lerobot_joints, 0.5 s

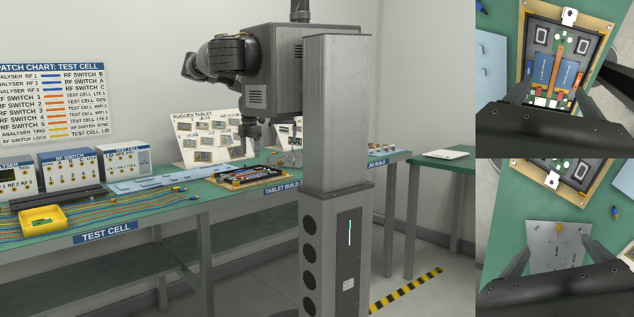R joints 98 34 -119 107 -65 -1 -152, 492 -258 142, 0 0 -100, 72 69 0, 100. L joints 89 -6 -110 97 -70 -4 -74, 418 -28 116, 1 0 -100, -100 -6 -1, 85. Torso joints 811. Base. Camera -915 798 434, 85 -49 -21, -50 -86 -4
{"right_j1.pos": 97.8, "right_j2.pos": 33.6, "right_j3.pos": -118.6, "right_j4.pos": 107.2, "right_j5.pos": -65.2, "right_j6.pos": -0.8, "right_j7.pos": -152.0, "right_grip.pos": 91, "left_j1.pos": 89.2, "left_j2.pos": -6.0, "left_j3.pos": -109.7, "left_j4.pos": 97.0, "left_j5.pos": -70.4, "left_j6.pos": -3.6, "left_j7.pos": -73.8, "left_grip.pos": 77, "t1.pos": 811.0, "forward.pos": 0.0, "left.pos": 0.0, "turn_left.pos": 0.0}

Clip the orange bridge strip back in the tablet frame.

{"right_j1.pos": 97.8, "right_j2.pos": 33.6, "right_j3.pos": -118.6, "right_j4.pos": 107.2, "right_j5.pos": -65.2, "right_j6.pos": -0.8, "right_j7.pos": -152.0, "right_grip.pos": 91, "left_j1.pos": 90.7, "left_j2.pos": -6.0, "left_j3.pos": -108.3, "left_j4.pos": 97.6, "left_j5.pos": -71.4, "left_j6.pos": -1.6, "left_j7.pos": -73.1, "left_grip.pos": 91, "t1.pos": 811.0, "forward.pos": 0.0, "left.pos": 0.0, "turn_left.pos": 0.0}
